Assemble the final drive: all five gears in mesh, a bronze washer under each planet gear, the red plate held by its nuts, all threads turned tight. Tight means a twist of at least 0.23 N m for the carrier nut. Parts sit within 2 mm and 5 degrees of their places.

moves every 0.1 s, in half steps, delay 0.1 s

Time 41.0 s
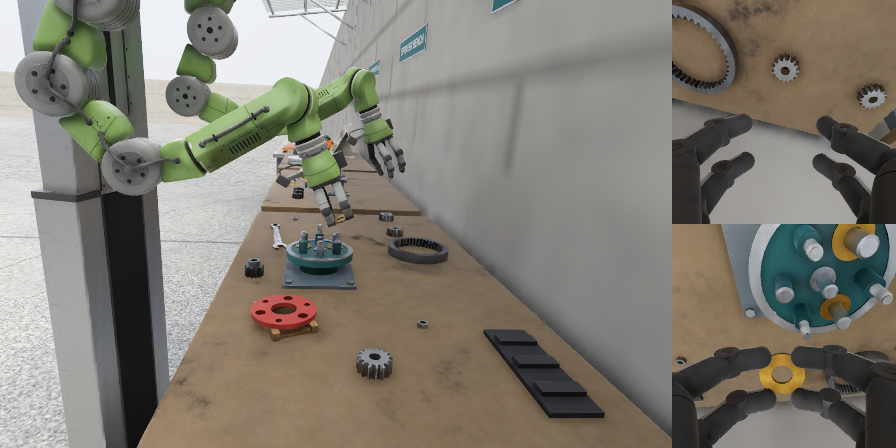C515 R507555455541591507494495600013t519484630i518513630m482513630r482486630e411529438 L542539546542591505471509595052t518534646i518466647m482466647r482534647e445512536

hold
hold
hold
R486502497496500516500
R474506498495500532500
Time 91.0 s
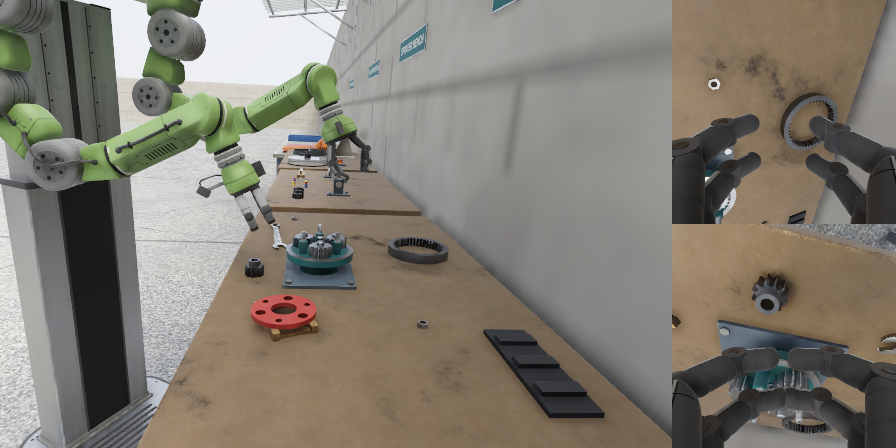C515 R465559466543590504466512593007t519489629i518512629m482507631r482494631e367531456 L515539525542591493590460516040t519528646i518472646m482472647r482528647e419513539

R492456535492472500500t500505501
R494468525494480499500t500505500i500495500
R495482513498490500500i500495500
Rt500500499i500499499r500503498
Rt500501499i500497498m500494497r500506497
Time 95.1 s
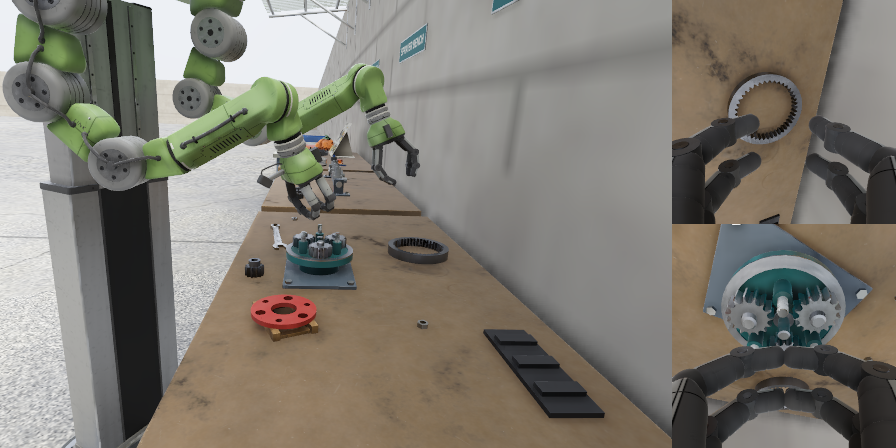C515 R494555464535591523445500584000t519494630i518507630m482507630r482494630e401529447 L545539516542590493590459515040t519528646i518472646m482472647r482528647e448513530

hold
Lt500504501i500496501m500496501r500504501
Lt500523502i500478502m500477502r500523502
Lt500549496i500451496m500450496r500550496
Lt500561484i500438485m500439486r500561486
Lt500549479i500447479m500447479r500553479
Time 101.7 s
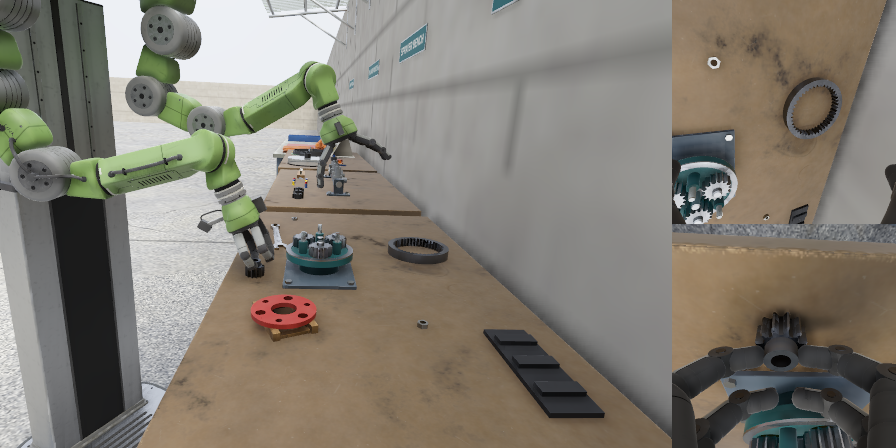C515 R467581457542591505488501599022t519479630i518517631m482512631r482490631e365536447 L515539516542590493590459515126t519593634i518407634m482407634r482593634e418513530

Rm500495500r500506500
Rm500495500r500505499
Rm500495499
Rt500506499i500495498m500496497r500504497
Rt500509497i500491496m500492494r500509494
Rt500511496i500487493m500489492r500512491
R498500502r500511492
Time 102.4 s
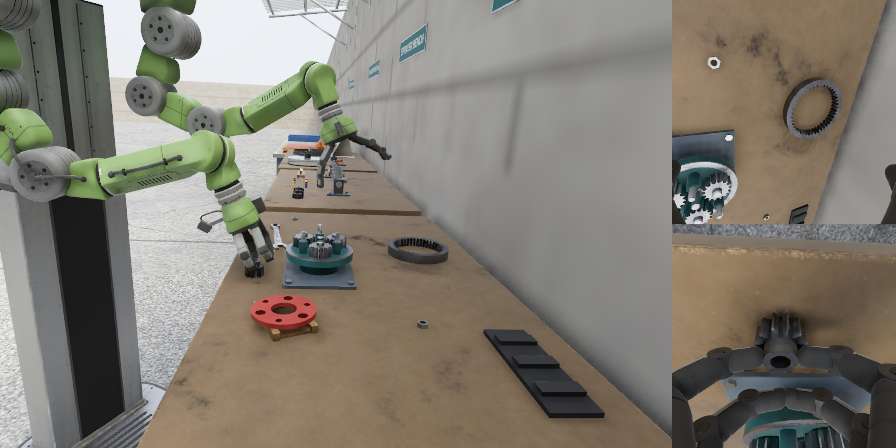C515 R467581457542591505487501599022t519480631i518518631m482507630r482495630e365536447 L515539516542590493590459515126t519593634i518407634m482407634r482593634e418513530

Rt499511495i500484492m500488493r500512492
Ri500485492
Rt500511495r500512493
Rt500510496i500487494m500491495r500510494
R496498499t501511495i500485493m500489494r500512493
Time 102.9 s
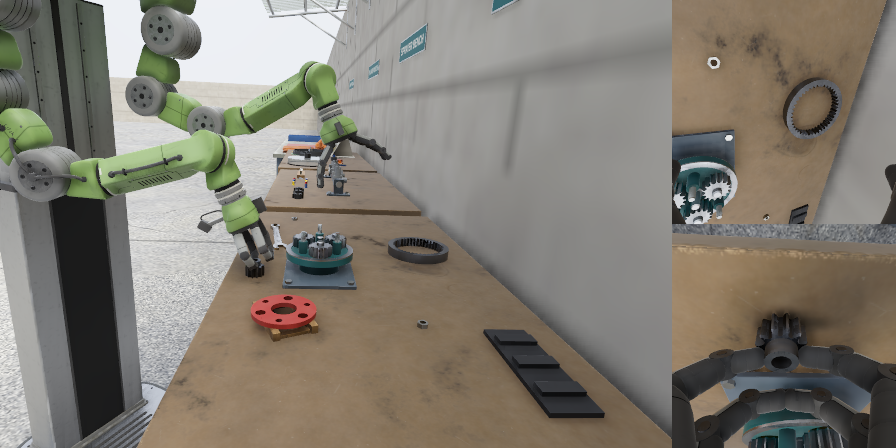C515 R467581457542591505487501599021t518480631i518518631m482506629r482495630e365536447 L515539516542590493590459515126t519593634i518407634m482407634r482593634e418513530

R496482499t500511495
R498464502500498498500t500509495i500486493m500491495r500510494
R497440505497490497500t500508496i500486493m500492496r500509495
R493424511490480498500t500505497i500490495m500496498r500505497
R490416518486468499500t500506496i500489494m500494497r500507496
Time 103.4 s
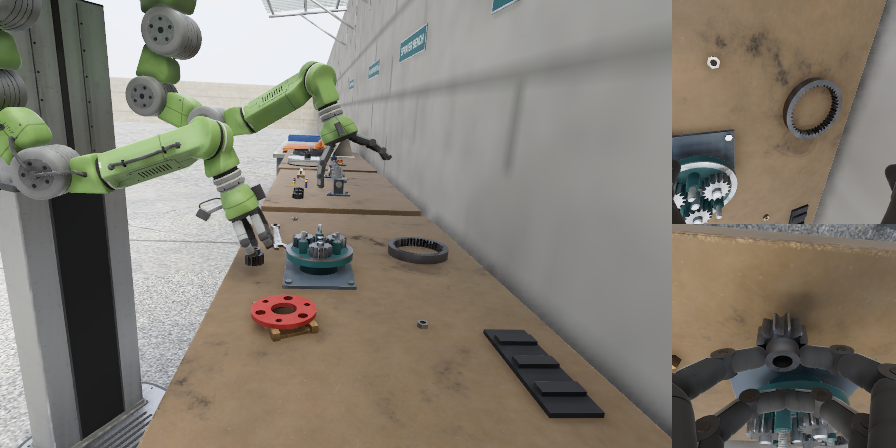C515 R466570458542590505480504598021t518481632i518518632m482506630r482495630e365534447 L515539516542590493590459515126t519593634i518407634m482407634r482593634e418513530

R489414522484460498500t500507496i500488493m500493496r500508495
R491424521484462498500t500508496i500486493m500491496r500509495
R492438517486468499500t500509495i500485492m500490494r500511493
R493454513490476500500t500510495i500484492m500489494r500512493
R494466509494484499500t500511494i500484491m500489493r500512492
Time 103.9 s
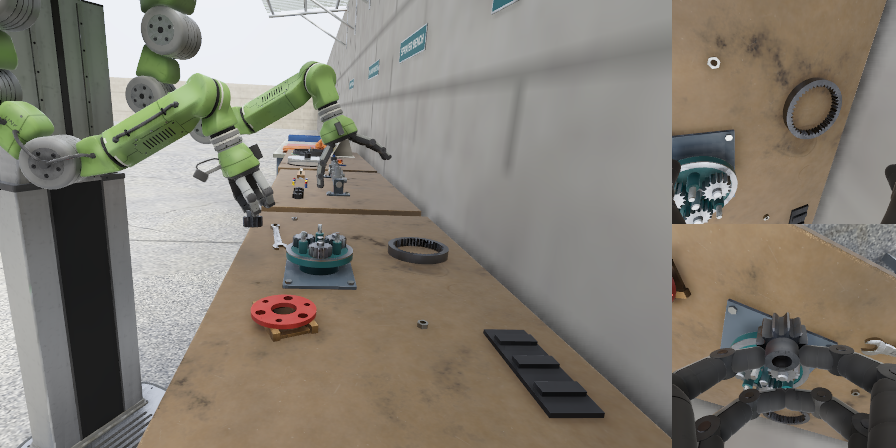C515 R464552463542591506452516586021t518481632i518518632m482506630r482495630e369530448 L515539516542590493590459515126t519593634i518407634m482407634r482593634e418513530

R495482505496492499500
hold
hold
hold
B503502500
B513507500
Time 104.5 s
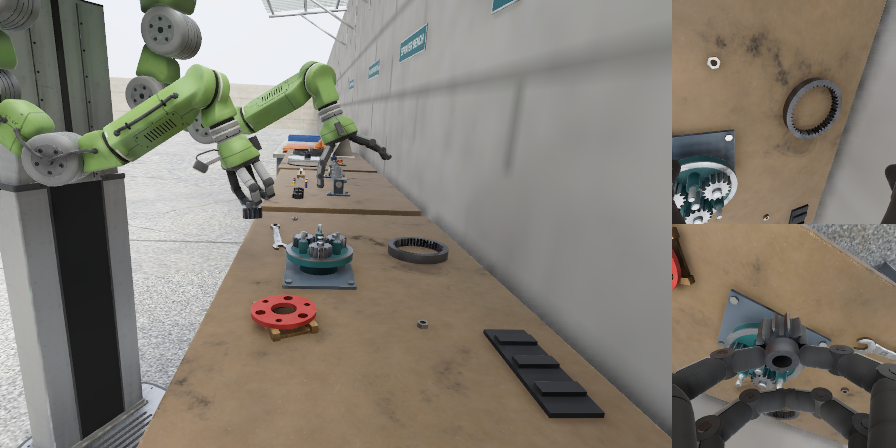C515 R464550464542591506449518584021t518481632i518518632m482506630r482496630e370529449 L515539516542590493590459515126t519593634i518407634m482407634r482593634e419513530

B526514500
B538521500
B543524501
R514504501 B544524501
B538520500
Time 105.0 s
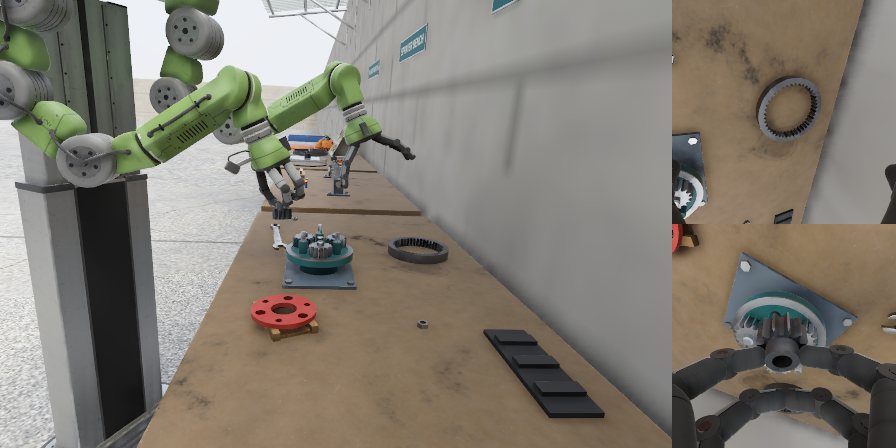C515 R486551464542591506449518584021t518481632i518518632m482506630r482496630e391529449 L537540517542591493590459516126t519593634i518407634m482407634r482593634e440513531

B526514500
B511506500
hold
hold
hold
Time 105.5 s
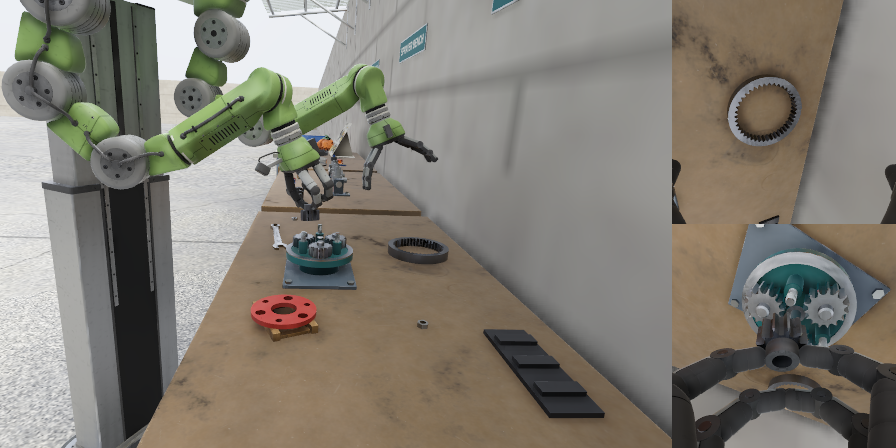C515 R492550465542590506449518584021t518481632i518518632m482506630r482496630e398529449 L543538517543590493590459516126t519593634i518407634m482407634r482593634e447513531

hold
hold
hold
hold
Ri499484491
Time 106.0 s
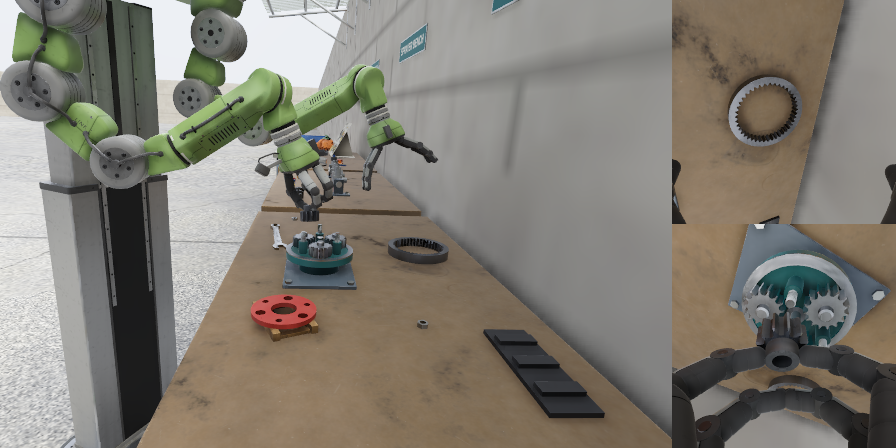C515 R494551465542591506449517584021t518481632i518518632m482506630r482496630e399529449 L545540517542591493590460516126t519593634i518407634m482407634r482593634e448513531

Ri499484491
Ri499484491
R500504498506498501500i499484491
R503514497515496505500i499484491
R503518495521494509500i499484491
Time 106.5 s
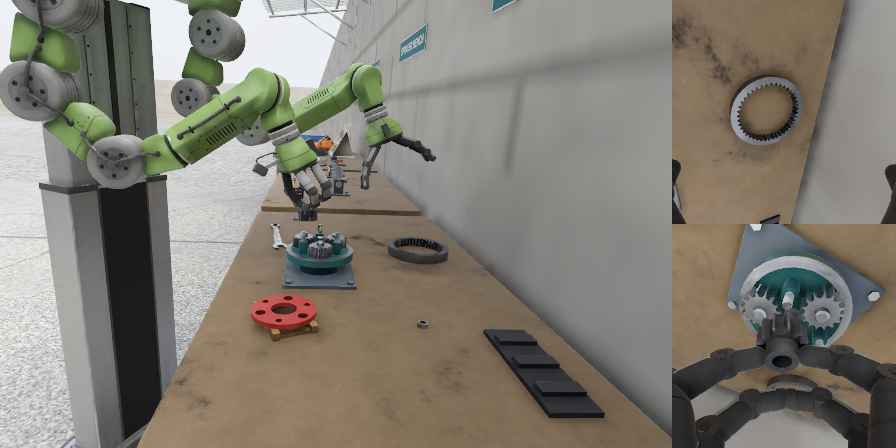C515 R493552465540591511448513584021t518481632i518518632m482506630r482496630e399529449 L544539517542590493590459516126t519593634i518407634m482407634r482593634e448513531

R499518494523496509500i499484491
R497512495517496506500i498484491
Ri498484491
R496498499502500500500i498484491
R496498501i498484491
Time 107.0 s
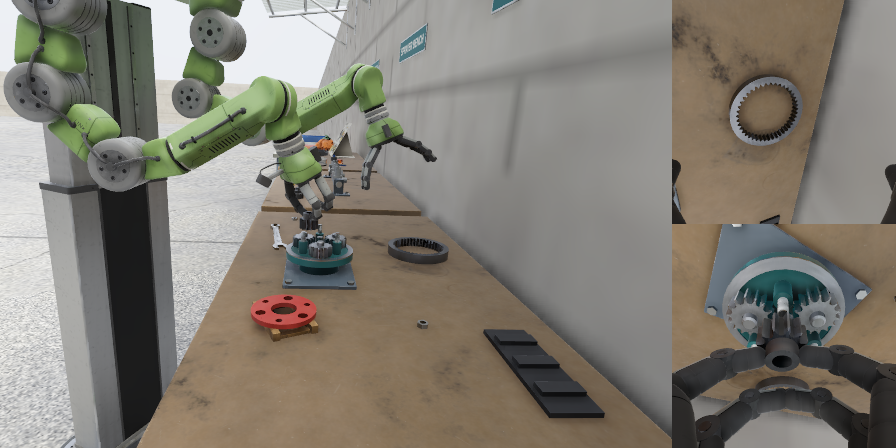C515 R493554464536590523445500584021t518481632i518518632m482506630r482496630e401530447 L544539517542590493590459516126t519593634i518407634m482407634r482593634e447513531

Ri498484491
R500500500i498484491
R503500503i498484491
R505500505i498484491
R505500505i498484491
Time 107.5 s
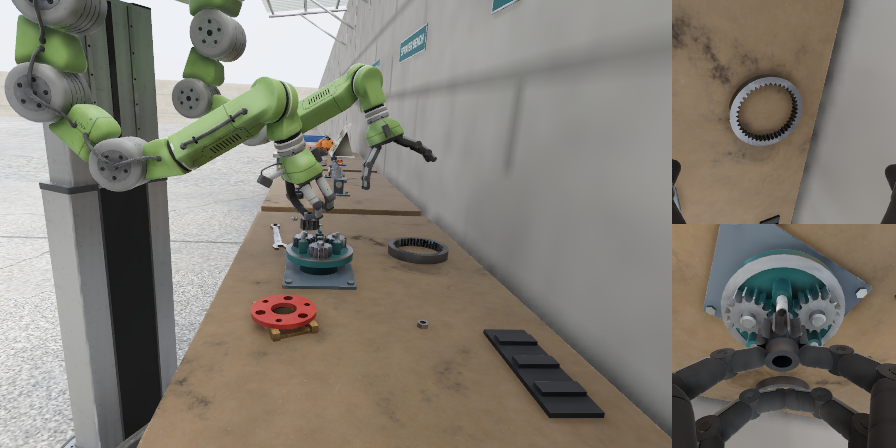C515 R494555465536591523445500584021t518481632i518518632m482506630r482496630e401530447 L544539517542590493590459516126t519593634i518407634m482407634r482593634e447513531

R507498506i498484491
R507498506i498484491
R507500506i498484491
R507502506i498484491
R507500506500502500500i498484491
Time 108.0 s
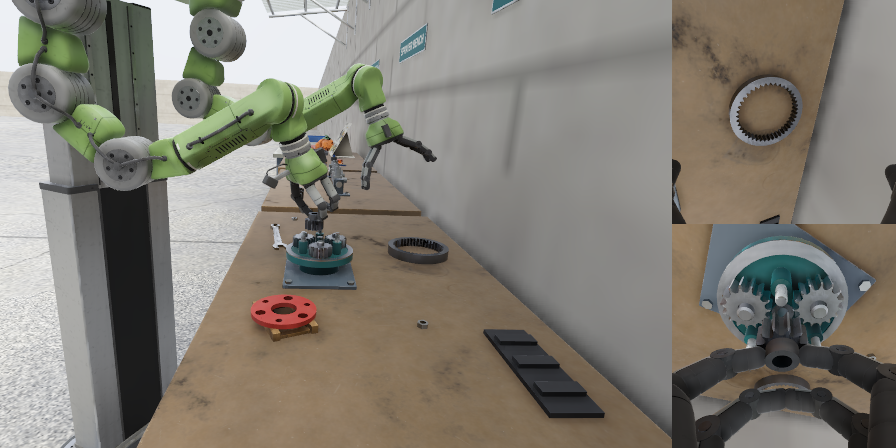C515 R497556466536591523445500584021t518481632i518518632m482506630r482496630e404529448 L544539517542590493590459516126t519593634i518407634m482407634r482593634e447513531

R505498505i498484491
R505500507i498484491
R505500505i498484491
R505500505i498484491
R505502503i498484491
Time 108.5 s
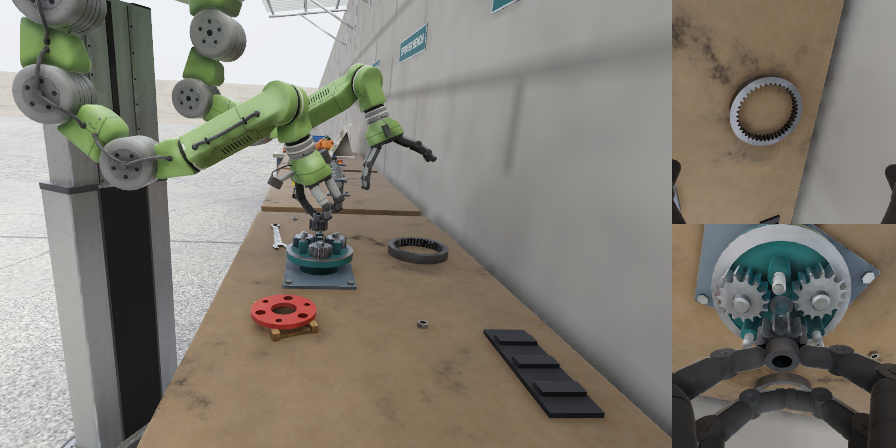C515 R499556468536591523446500584021t518481632i518518632m482506630r482496630e405529448 L544539517542590493590459516126t519593634i518407634m482407634r482593634e447513531

R502504502i498484491
R500506500i498484491
R498508500i498484491
R496510499i498484491
R496510499i498484491
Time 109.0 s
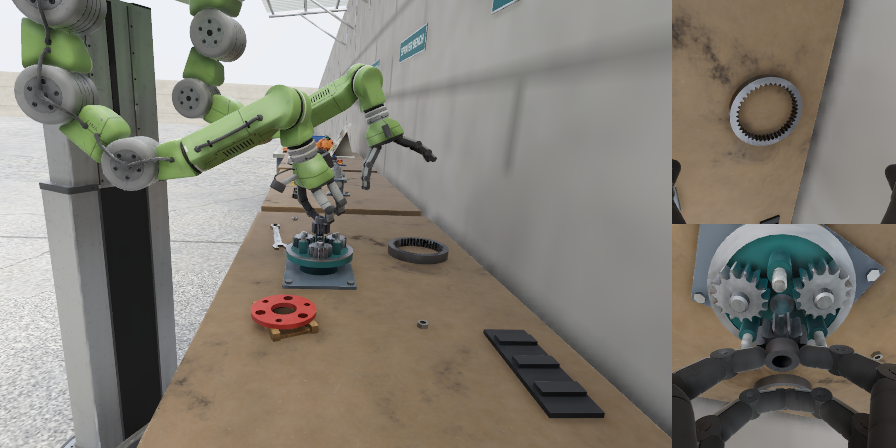C515 R500559469536591523446500584021t518481632i518518632m482506630r482496630e405530448 L544539517542590493590459516126t519593634i518407634m482407634r482593634e447513531

R496508499i498484491
R498508500i498484491
R498510500i497484491
R498510500i497484491
R496508499i497484491
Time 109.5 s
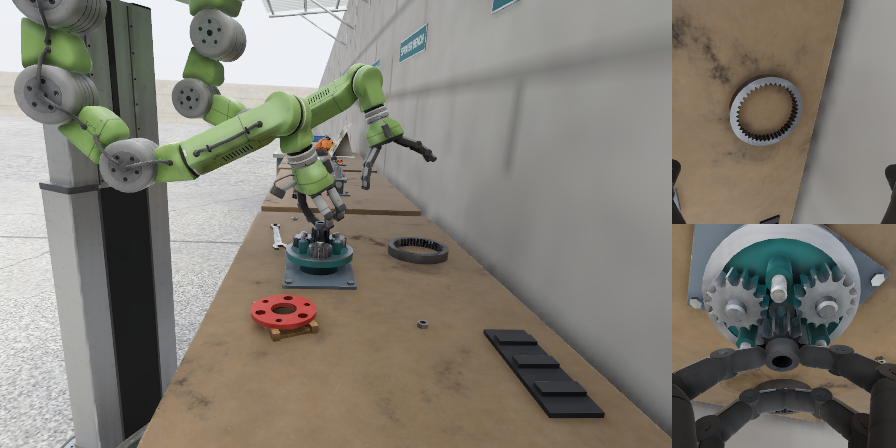C515 R500562468536591523446500584021t518481632i518518632m482506630r482496630e405530448 L544539517542590493590459516126t519593634i518407634m482407634r482593634e447513531

R496508499i497484491
R498508500i497484491
R498508500i497484491
R498508500i497484491
R496510499i497484491
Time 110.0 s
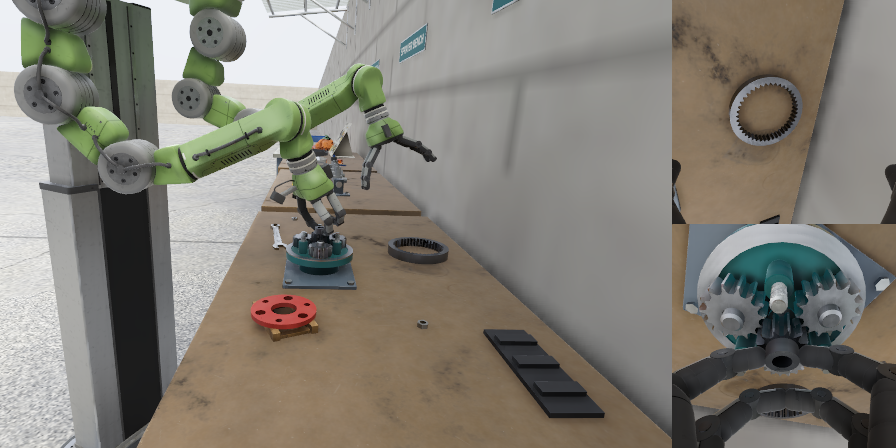C515 R500565468536591523446500584021t518481632i518518632m482506630r482496630e404531448 L544539517542590493590459516126t519593634i518407634m482407634r482593634e447513531

R496510499i497484491
R498510500i497484491
R498508500i497484491
R498506500i497484491
Ri497484491
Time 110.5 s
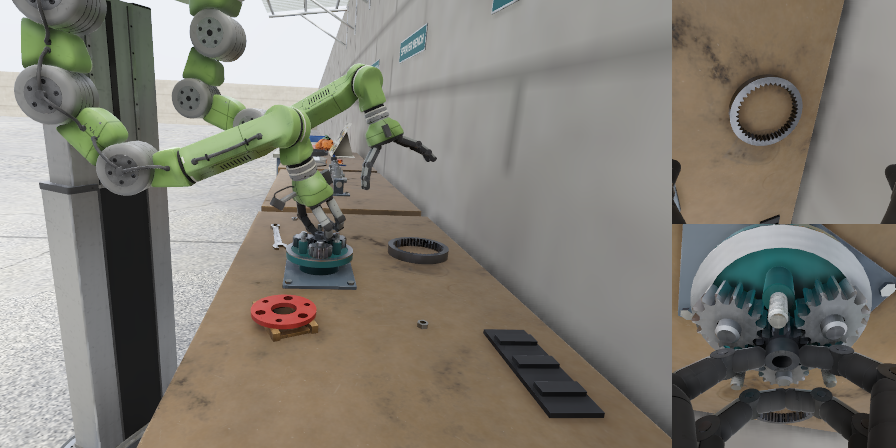C515 R500567468536591523446500584021t518481632i518518632m482506630r482496630e403532448 L544539517542590493590459516126t519593634i518407634m482407634r482593634e447513531

Ri497484491
Ri497484491
Ri497484491
Rt500509495i497486493m500490494r500510494 L498500500
Rt500504498i499494497m500496498r500505497 L505510497502502511500
Rt500499500i500501500m500500501r500500501 L513522495505504524500
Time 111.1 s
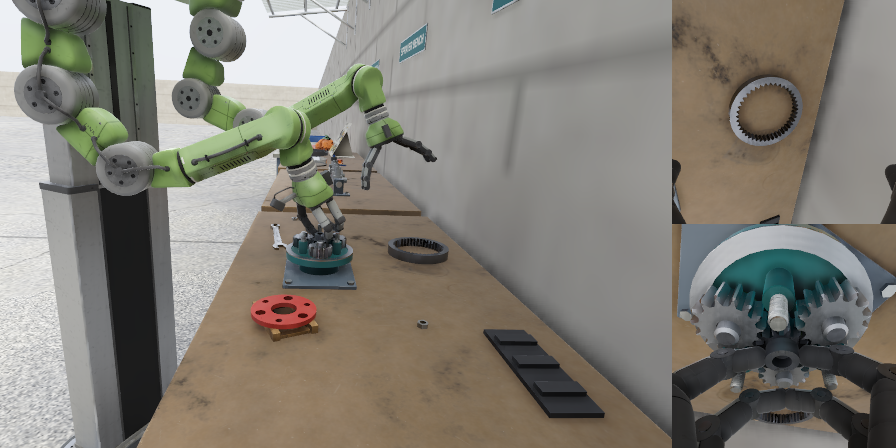C515 R500567468536591523446500584021t518481632i518518632m482506630r482495630e403532448 L544540517540592493591462515126t519593634i518407634m482407634r482593634e449513531

R498500500m500501500r500499500 L525540489508506537500
Rt500498500i500502500m500501500r500498500 L534556485511506543500
Rt500497500i500503500m500502499r500498499 L538568484509508535500
Rt500495499i500505500m500505499r500495499 L538576484504510519500
Rt500494500i500509500m500514500r500486500 L532572485501510513500
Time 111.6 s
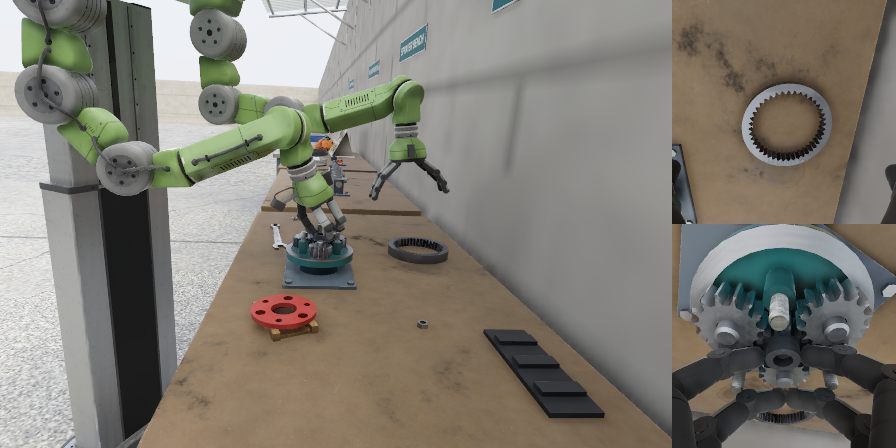C515 R500567468536591523446500584030t518476631i518522632m482511630r482491630e403532448 L554558513508600498599492506126t519593634i518407634m482407634r482593634e471505527

Rt500498499i500509499r500485500 L525560487503508513500
Rt500501500i500504499 L518546492504504511500
R496498499t500503499i500500499 L512534492502504509500
R498484500t500502500i500497500m500502500 L505518495
R496462499i500496500
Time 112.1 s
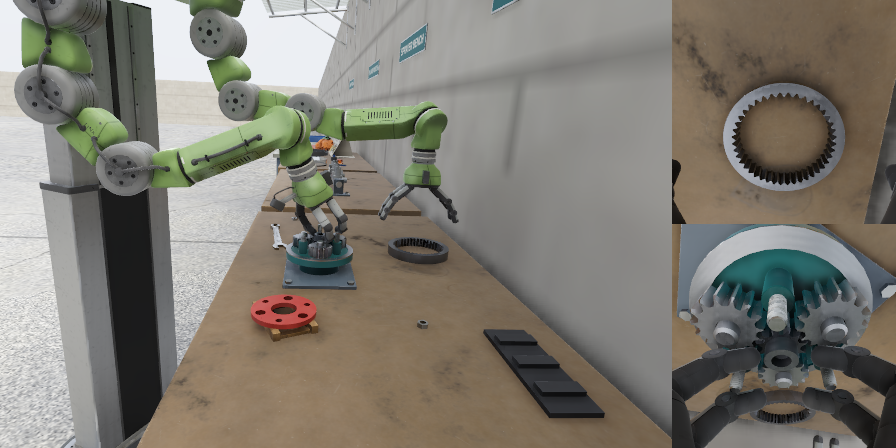C515 R500566469536591523446500584034t518476631i518527631m482522630r482477630e403532448 L558568511499600500600501501126t519593634i518407634m482407634r482593634e482502524

R492444488498504500500i500496500
R488438471496510499500
R481444440494518501500
R471454411489526502500
R464462396487530501500
